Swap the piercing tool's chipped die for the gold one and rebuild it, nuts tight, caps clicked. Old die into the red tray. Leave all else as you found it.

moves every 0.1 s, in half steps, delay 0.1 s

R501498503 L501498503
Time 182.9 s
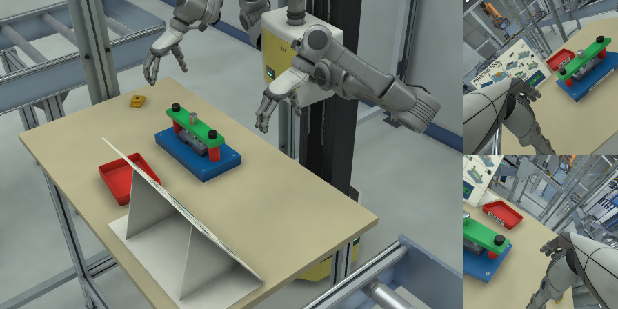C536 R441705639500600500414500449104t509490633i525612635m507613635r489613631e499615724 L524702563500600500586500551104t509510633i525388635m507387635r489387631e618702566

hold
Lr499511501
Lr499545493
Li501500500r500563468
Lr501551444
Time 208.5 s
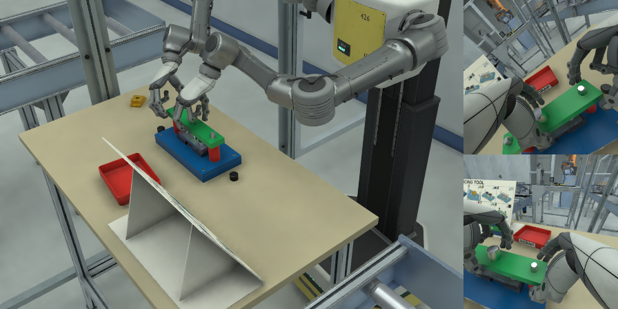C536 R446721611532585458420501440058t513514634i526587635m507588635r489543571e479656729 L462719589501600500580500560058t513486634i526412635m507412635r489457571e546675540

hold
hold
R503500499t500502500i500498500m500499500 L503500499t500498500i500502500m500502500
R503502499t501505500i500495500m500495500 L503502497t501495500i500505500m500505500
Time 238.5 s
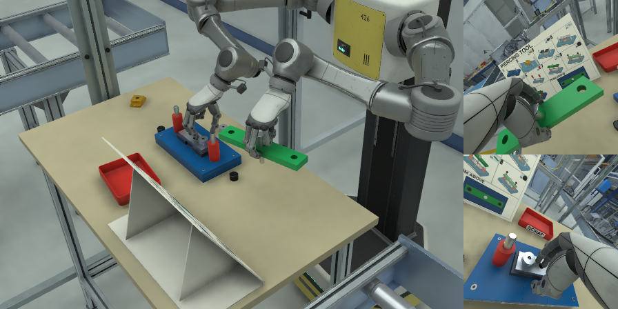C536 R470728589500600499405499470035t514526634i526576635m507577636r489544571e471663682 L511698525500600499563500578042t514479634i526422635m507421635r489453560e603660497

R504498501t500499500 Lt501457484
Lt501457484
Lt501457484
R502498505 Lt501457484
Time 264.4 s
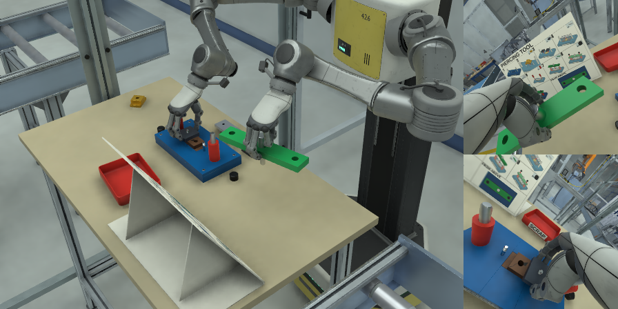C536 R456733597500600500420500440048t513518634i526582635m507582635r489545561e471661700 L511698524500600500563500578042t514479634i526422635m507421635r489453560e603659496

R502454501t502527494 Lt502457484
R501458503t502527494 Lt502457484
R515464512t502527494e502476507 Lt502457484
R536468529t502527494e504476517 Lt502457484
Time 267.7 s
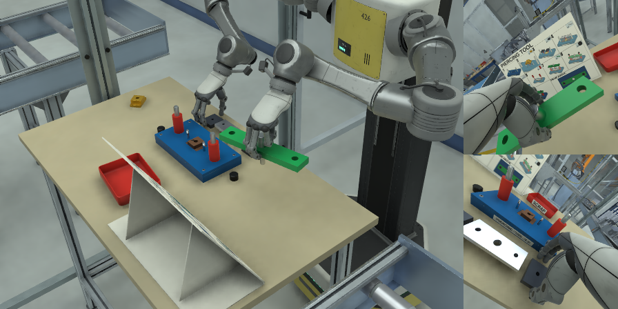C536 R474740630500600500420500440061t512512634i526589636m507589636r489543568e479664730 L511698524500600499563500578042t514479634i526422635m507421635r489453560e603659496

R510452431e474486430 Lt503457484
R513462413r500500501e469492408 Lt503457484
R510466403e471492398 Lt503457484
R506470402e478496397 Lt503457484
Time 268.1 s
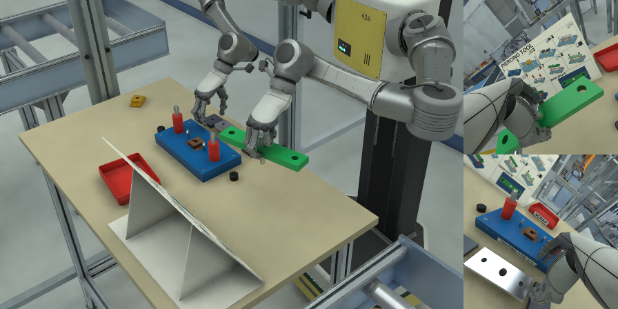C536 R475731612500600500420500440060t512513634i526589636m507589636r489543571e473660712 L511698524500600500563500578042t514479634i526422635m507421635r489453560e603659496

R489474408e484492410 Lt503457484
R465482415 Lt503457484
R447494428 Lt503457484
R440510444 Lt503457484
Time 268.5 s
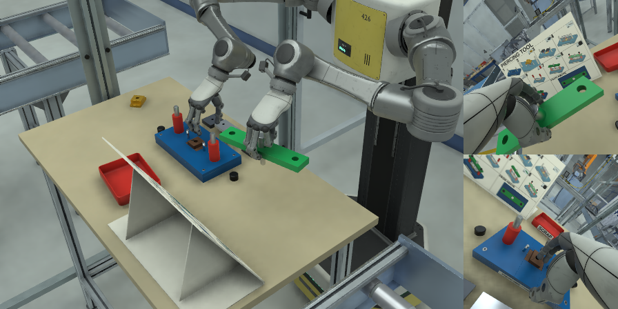C536 R470728595500600501420501440060t512513634i526589636m507589636r489543571e471659698 L511698524500600499563500578042t514479634i526422635m507421635r489453560e603659496

R451526466 Lt503457484
R475536486 Lt503457484
R496532500e500524494 Lt503457484
Re500510496 Lt503457484
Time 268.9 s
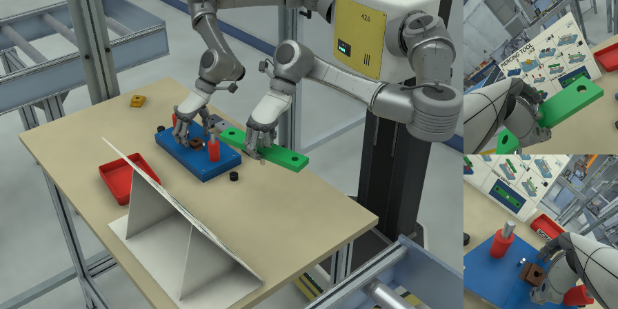C536 R462734588500600501420501440060t512513634i526589636m507589636r489543571e470663691 L511698524500600500563500578042t514479634i526422635m507421635r489453560e603659496

R500502504 Lt503457484
Lt503457484
R500500504 Lt503457484
Lt503457484
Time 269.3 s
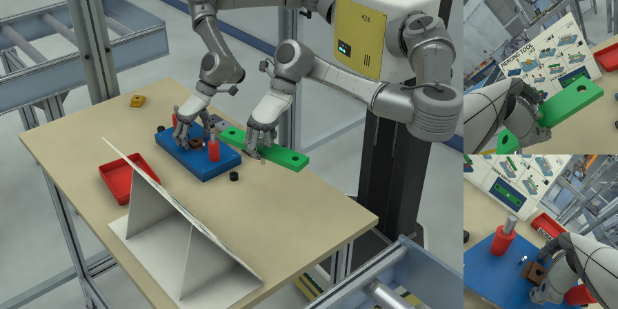C536 R462735589500600500420500440060t512513634i526589636m507589636r489543571e470663691 L511698524500600500563500578042t514479634i526422635m507421635r489453560e603659496

Lt503457484
Lt503457484
Lt503457484
R500498504 Lt503457484
Lt503457484
Lt503457484
Rt500502500i500499500m500498500 Lt503457484
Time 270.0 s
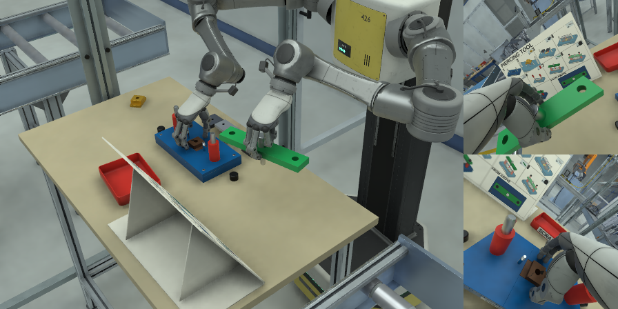C536 R462735589500600500420500440060t512513634i526589636m507589636r489543571e470664692 L511698524500600500563500578042t514479634i526422635m507421635r489453560e603659496

Rt501505500i500495500m500495500 Lt503457484
R504500501m500495500 Lt503457484
Rt501504500i500495500m500494500 Lt503457484
Rt501504501i500494500m500494500 Lt503457484
R501498503i500494500m500494500 Lt503457484
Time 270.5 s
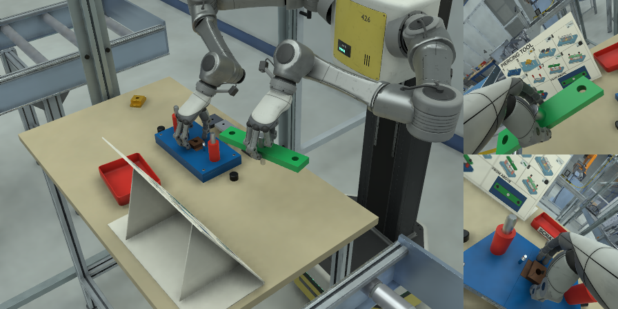C536 R462735589500600500420500440050t513518634i526584636m507584636r489543571e470664691 L511698524500600500563500578042t514479634i526422635m507421635r489453560e603659496

Rt501504500i500494500m500494500 Lt503457484
Rt501505500i500494500m500494500 Lt503457484
Rt501505500i500494500m500494500 Lt503457484
Rt500501499i500498499m500498499 Lt503457484
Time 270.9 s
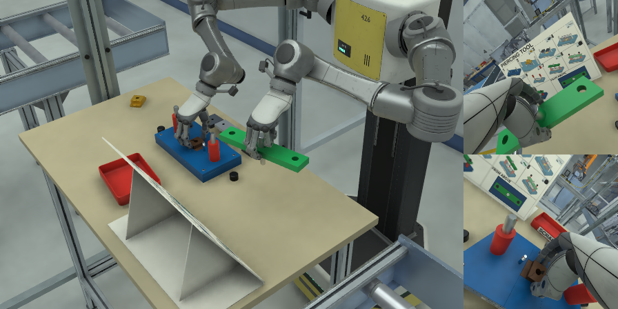C536 R462735589500600500420500440038t514522634i526577636m507576636r489543571e470664691 L511698524500600500563500578042t514479634i526422635m507421635r489453560e603659496

Rt501509498i499495499m499495498r500500499 Lt503457484
Rt502518496i499491498m499491497r500500497 Lt503457484
Rt502524494i498488497m499489496 Lt503457484
Rt502523494m500489496r500500497 Lt503457484
Rt502523494i498487497m500487496r500500497 Lt503457484
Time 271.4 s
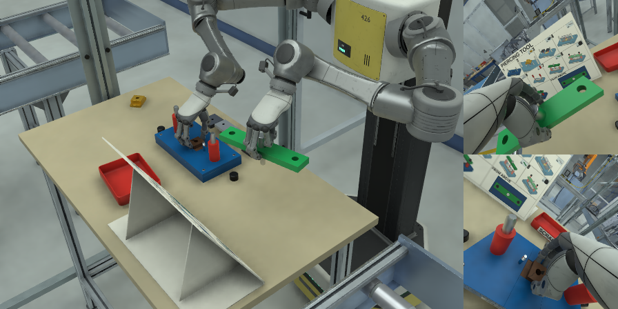C536 R462735589500600500420500440035t514524634i526575636m506575635r489543568e470664691 L511698524500600500563500578042t514479634i526422635m507421635r489453560e603659496

R501492503t502523494r500500497 Lt503457484
R501486503t502523494r500500497 Lt503457484
R503482503t502523494r500501497 Lt503457484
R503480503t502524494m499488496r500501497 Lt503457484
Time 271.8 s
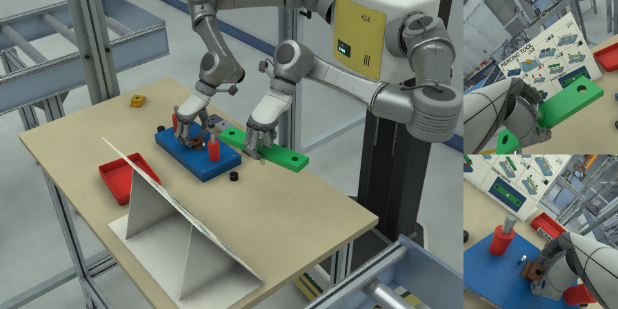C536 R462734589500600500420500440034t514524634i525575636m507575636r489544564e470663692 L511698524500600500563500578042t514479634i526422635m507421635r489453560e603659496

R503476503t501524494r500501497 Lt503457484
R498470499t501524494r500501498 Lt503457484
R476468484t501524494 Lt503457484
R450472468t501524494i499488497r500502499 Lt503457484
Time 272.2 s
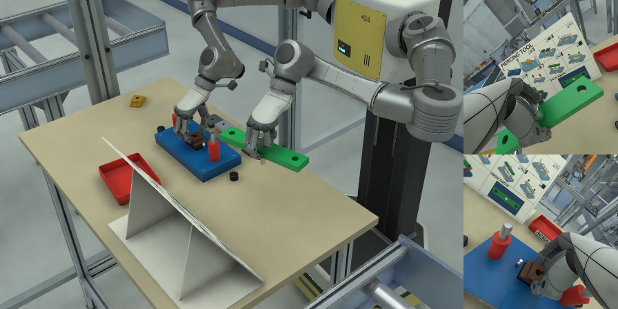C536 R461730588500600500420500440034t514524634i525574636m506575636r489545561e470661692 L511698524500600500563500578042t514479634i526422635m507421635r489453560e603659496

R430484455t501524494e500490457 Lt503457484
R419494449t501524494e501498447 Lt503457484
R415500447t501524494e504506441 Lt503457484
R417504448t501524494e506516436 Lt503457484
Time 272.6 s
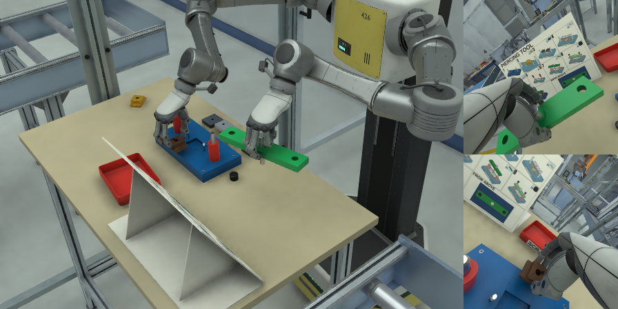C536 R446728579501600501420501440034t514524634i526574636m506575636r489547560e470659684 L511698524500600500563500578042t514479634i526422635m507421635r489453560e603658496

R417500448t501524494e509514428 Lt503457484
R416500446t501524494e516518420 Lt503457484
R416500446t501524494e522524412 Lt503457484
R419502449t501524494e528526406 Lt503457484
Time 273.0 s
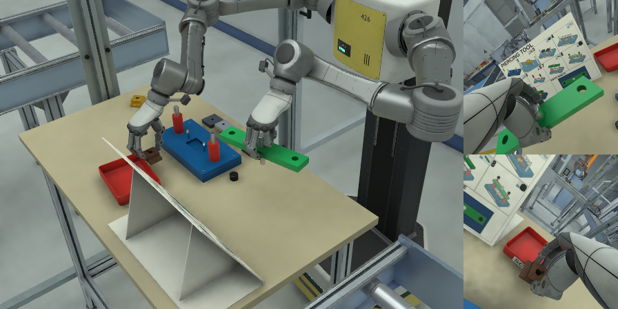C536 R428729567501600501420501440034t514524634i526574636m506575636r489547560e472661670 L511698524500600499563500578042t514479634i526422635m507421635r489453560e603659496

R429500457t501524494e532526403 Lt503457484
R443500465t500524494e537528411 Lt503457484
R469498481t500524494e528520440 Lt503457484
R491496496t500524494 Lt503457484
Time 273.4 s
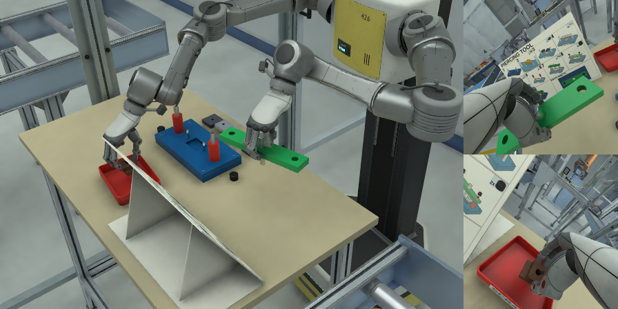C536 R414731558501600501420501440034t514524634i526574636m506575636r489547560e479666650 L511698523500600500563500578042t514479634i526422635m507421635r489453560e603659496

Rt500524494 Lt503457484
R502496507t500524494 Lt503457484
Rt500524494 Lt503457484
Rt500524494 Lt503457484
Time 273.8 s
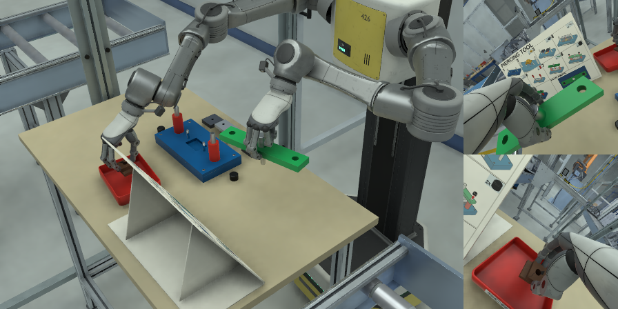C536 R413730558500600500420500440034t514524634i526574636m506575636r489547560e479666650 L511698524500600500563500578042t514479634i526422635m507421635r489453560e603659496

Rt500524494 Lt503457484
Rt500524494 Lt503457484
R506494507t500524494 Lt503457484
Rt500524494 Lt503457484
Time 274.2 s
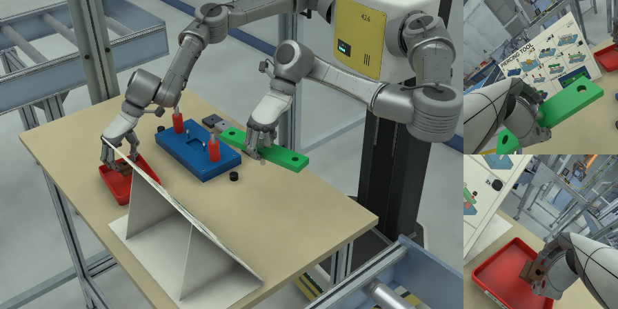C536 R413731558500600500420500440034t514524634i526574636m506575636r489547560e479666650 L511698524500600500563500578042t514479634i526422635m507421635r489453560e603659496

R506494507t500524494 Lt503457484
Rt500524494 Lt503457484
Rt499524494 Lt503457484
Rt499524494 Lt503457484
R503504503t499524494 Lt503457484
